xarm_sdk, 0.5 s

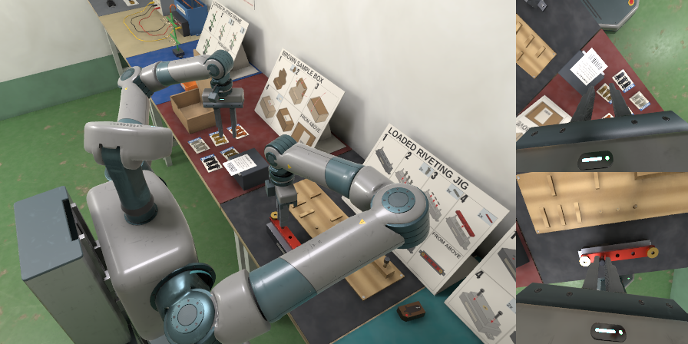R 422 34 928, 1 0 -100, -29 -96 0, 14. L 431 411 1001, 0 0 -100, -83 55 -1, 35. Base. Camera 28 -600 1804, 33 66 -68, 87 -49 -4
right.set_servo_cartesian([422.2, 34.0, 927.5, 179.9, -0.5, -16.7])
right.set_gripper_position(92)
left.set_servo_cartesian([431.2, 411.1, 1000.8, -179.7, -0.1, -123.7])
left.set_gripper_position(233)
base.move(0.0, 0.0, 0.0)

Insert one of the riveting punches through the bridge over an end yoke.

right.set_servo_cartesian([422.9, 34.9, 927.0, 179.9, -0.6, -16.7])
right.set_gripper_position(169)
left.set_servo_cartesian([431.2, 410.9, 1000.8, -179.7, -0.1, -123.7])
base.move(0.0, 0.1, 0.0)
